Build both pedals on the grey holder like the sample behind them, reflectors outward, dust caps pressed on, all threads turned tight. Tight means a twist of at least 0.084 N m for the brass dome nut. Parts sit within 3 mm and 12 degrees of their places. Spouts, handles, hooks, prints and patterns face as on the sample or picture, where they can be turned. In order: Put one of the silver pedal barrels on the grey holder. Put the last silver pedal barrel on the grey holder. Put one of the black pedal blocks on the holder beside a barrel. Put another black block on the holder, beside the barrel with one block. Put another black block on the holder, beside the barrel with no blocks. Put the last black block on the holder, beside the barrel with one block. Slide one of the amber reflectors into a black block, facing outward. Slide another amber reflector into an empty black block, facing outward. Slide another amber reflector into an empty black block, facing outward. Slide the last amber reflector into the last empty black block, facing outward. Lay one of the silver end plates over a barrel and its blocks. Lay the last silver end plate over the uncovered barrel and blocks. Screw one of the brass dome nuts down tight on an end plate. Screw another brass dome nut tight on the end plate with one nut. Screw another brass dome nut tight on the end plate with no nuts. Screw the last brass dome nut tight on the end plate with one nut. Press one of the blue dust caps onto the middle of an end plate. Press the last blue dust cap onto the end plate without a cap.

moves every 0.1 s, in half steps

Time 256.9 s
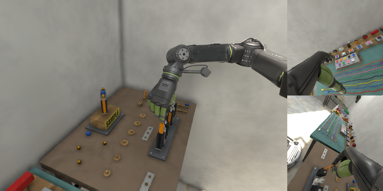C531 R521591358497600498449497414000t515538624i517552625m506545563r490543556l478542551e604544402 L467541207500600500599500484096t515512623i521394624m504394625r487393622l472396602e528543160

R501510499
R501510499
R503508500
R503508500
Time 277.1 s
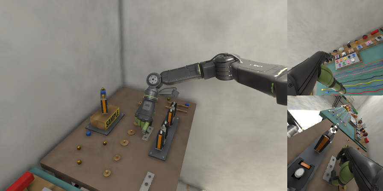C531 R510631387500600500463499407025t516519607i516575608m506543573r490540565l479539558e585557399 L467540207500600500599500484096t515512623i521394624m504394625r487393622l472396602e528543160

R501504499500500500500r500500502l500500502
Ri500501500l500500501
hold
hold
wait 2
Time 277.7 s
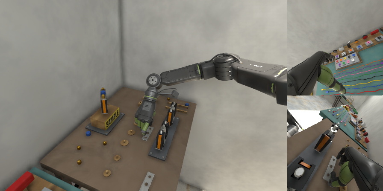C531 R510631387500600499462499407028t516517607i516577608m506543574r490540566l478539559e585557398 L467541207500600500599500484096t515512623i521394624m504394625r487393622l472396602e528543160

R501510499
R503522500
R503526500
R501520499
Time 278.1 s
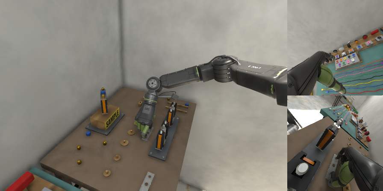C531 R510635387500600499462499407028t516517607i516577608m506543574r490540566l478539559e584559398 L467541207500600500599500484096t515512623i521394624m504394625r487393622l472396602e528543160

R501510499
hold
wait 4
R504500498
hold
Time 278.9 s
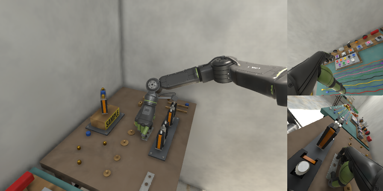C531 R510637387500600499462499407028t515517607i516577608m506543574r490540566l478539559e583560398 L467541207500600500599500484096t515512623i521394624m504394625r487393622l472396602e528543160

hold
Rt501499500
hold
R497500503
R492500512t501499500
R485498516
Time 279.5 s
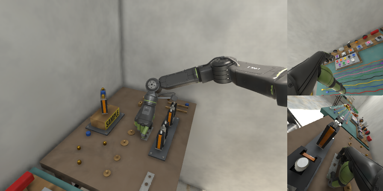C531 R509637388500600499462499407029t516516607i516577607m506543574r490540566l478539559e582560397 L467541207500600500599500484096t515512623i521394624m504394625r487393622l472396602e528543160

R483500517
R488500513
hold
Rt499500500
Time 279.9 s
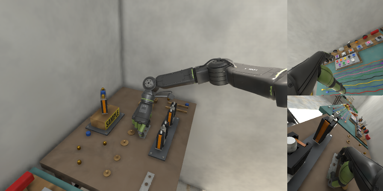C531 R506637391500600499462499407029t517516607i516577607m506543574r490540566l478539559e579561396 L467541207500600500599500484096t515512623i521394624m504394625r487393622l472396602e528543160

Ri499501501
hold
R501492499500504500500t500501500i500499500
R503482500500508500500t500504500i500497500m500500499r500501499l501500499
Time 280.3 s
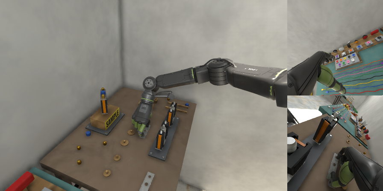C531 R506637391500600499462499407029t516516607i516577607m506543574r490540566l478539559e579561396 L467541207500600500599500484096t515512623i521394624m504394625r487393622l472396602e528543160

R501476501501518501500t501506499i501494498m500500497r500500497l501500497
R500478500501530501500t501507498i501493498r500500497
R501482499500536500500t500499500i500500501m500500501r500500502l500500501
R503486497500538500500t500501500i500499501m500500501r500500502l500500502
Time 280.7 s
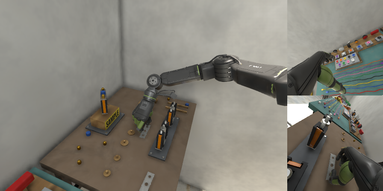C531 R506633391500600500444500417019t517522606i517571606m506543572r490540564l479539557e586558398 L467541207500600500599500484096t515512623i521394624m504394625r487393622l472396602e528543160

R501486499500538500500t500498501i500502502m500500502r500500502
R501486499500538500500i500501500r500500501l500500501
R503486497499538501500t500499500
R504486498500536503500
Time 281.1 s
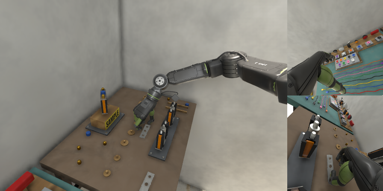C531 R506630391500600499423499436022t516521606i517573607m506543574r490540566l479539559e593555400 L467541207500600500599500484096t515512623i521394624m504394625r487393622l472396602e528543160

R504488498500536500500
R501486499500538500500
R501486499500538500500
R503486500500538500500
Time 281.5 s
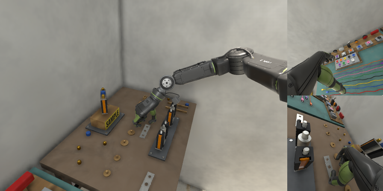C531 R507628391499600500409499460022t516521606i517573607m506543574r490540566l479539559e598551401 L467541207500600500599500484096t515512623i521394624m504394625r487393622l472396602e528543160

R503488497500538500500
R504486496500538500500
R506490497500538500500
R507496498500538500500
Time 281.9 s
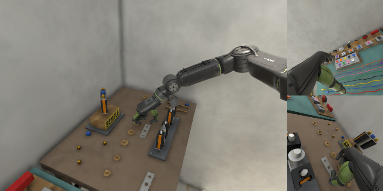C531 R507626391500600500401500486022t516521606i517573607m506543574r490540566l479539559e602549402 L467541207500600500599500484096t515512623i521394624m504394625r487393622l472396602e528543160

R506504497500538500500
R504508498500540500500
R501508499500540500500
R501508499500538500500
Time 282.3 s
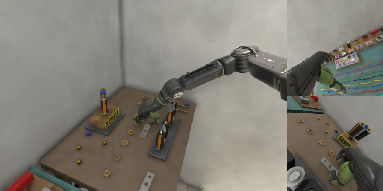C531 R508628391500600500401500515022t516521606i517573607m506543574r490540566l479539559e602550402 L467541207500600500599500484096t515512623i521394624m504394625r487393622l472396602e528543160

R501512499500532500500
R501518499500522503500
R501518499500512503500
R503508500500504500500
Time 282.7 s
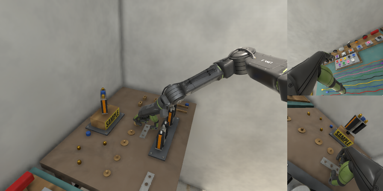C531 R508631390499600500405499532022t516521606i517573607m506543574r490540566l479539559e600552401 L467541207500600500599500484096t515512623i521394624m504394625r487393622l472396602e528543160

hold
hold
R501498499
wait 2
R501512499e487502499
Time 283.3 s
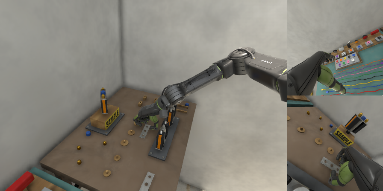C531 R508632391499600500405499532022t516521606i517573607m506543574r490540566l479539559e600552401 L467541207500600500599500484096t515512623i521394624m504394625r487393622l472396602e528543160

R501526499e484504499
R501526499500500500500
R501522499
hold
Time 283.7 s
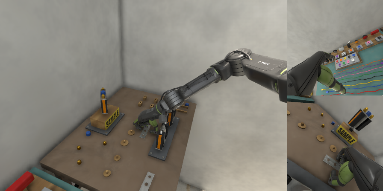C531 R508638390500600500405500532022t516521606i517573607m506543574r490540566l479539559e597553401 L467541207500600500599500484096t515512623i521394624m504394625r487393622l472396602e528543160

R501502499
hold
Ri500500501
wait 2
Rt500505500i500496501
hold
Rt501504500i501495500
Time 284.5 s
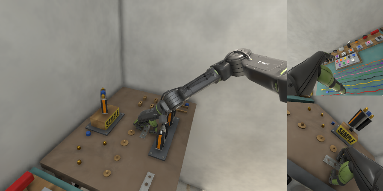C531 R508638390499600500405499532017t516524606i517570608m506543574r490540566l479539559e597553401 L467541207500600500599500484096t515512623i521394624m504394625r487393622l472396602e528543160

R503500500t501502500i501495500
Ri501495500
Rt499497500i500495500
Ri500496500
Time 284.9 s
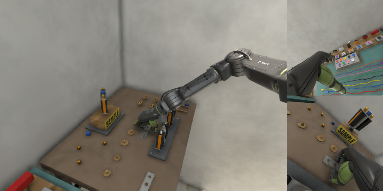C531 R508638390499600500405500532013t517526606i518564607m506543574r490540566l479539559e597553401 L467541207500600500599500484096t515512623i521394624m504394625r487393622l472396602e528543160

Ri500496500
Ri500496500
Rt500499500i500496500
R501500499i500496500
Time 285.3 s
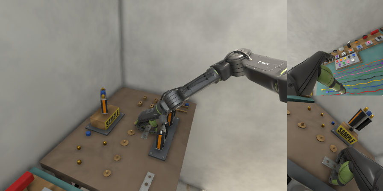C531 R508638391499600500405500532014t516522606i518560607m506543574r490540566l479539559e597553401 L467541207500600500599500484096t515512623i521394624m504394625r487393622l472396602e528543160

Rt500503500i500499500
Rt501507498i501496498m500500498r500500498l500500498
Rt501510497i501493496m500500497r500500497l501500497
Ri502491495m500500497
Rm500500497r500500497l501501497
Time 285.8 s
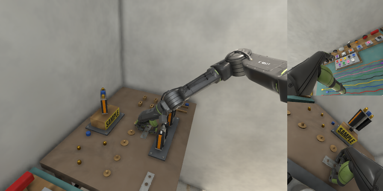C531 R508637390499600500405500532012t517526607i518563608m506543571r490540563l479539557e597553401 L467540207500600500599500484096t515512623i521394624m504394625r487393622l472396602e528543160

Rm500500497r500500497
Rm500500497r500500497l500500498
Rm500500497r500500497l500500498
R501492499
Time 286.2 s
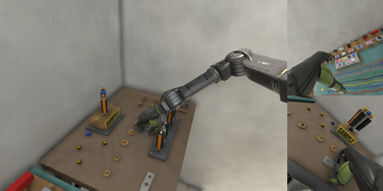C531 R508637390500600500405500532011t518526607i519563608m507543568r491540560l479540554e597553401 L467541207500600500599500484096t515512623i521394624m504394625r487393622l472396602e528543160

R501482499m500500497r500501497l500501498
R501466501
R504448501500502500500
R511430503t499506496m500501498r499501499l500501499
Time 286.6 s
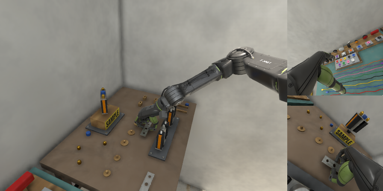C531 R508631391500600500405500533011t518527608i519563608m507543565r491541557l479541552e600551401 L467541207500600500599500484096t515512623i521394624m504394625r487393622l472396602e528543160

R521416504500502500500
R533412509500502500500
R544414514500504500500m500501499r500502499
R556420520
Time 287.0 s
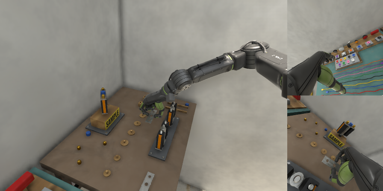C531 R515613393499600500406499535012t518527608i519563608m507545563r490542556l478541551e611545401 L467541207500600500599500484096t515512623i521394624m504394625r487393622l472396602e528543160

R566428524500502500500
R573440525500502500500
R580456526e581480475
R574476526500502500500
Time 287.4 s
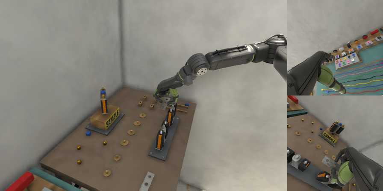C531 R530601399499600500407499536012t518527608i519563608m506545563r490543556l478541551e629539398 L467540207500600500599500484096t515512623i521394624m504394625r487393622l472396602e528543160

R563500521
R543518513
R520524505
R507520501
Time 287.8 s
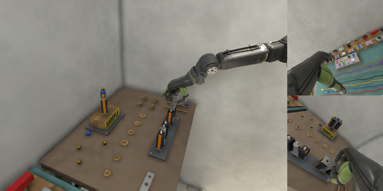C531 R539603402499600500407499537012t518527608i519563608m506545563r490543556l478541551e637537394 L467540207500600500599500484096t515512623i521394624m504394625r487393622l472396602e528543160

hold
hold
hold
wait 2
R499498501499500499500
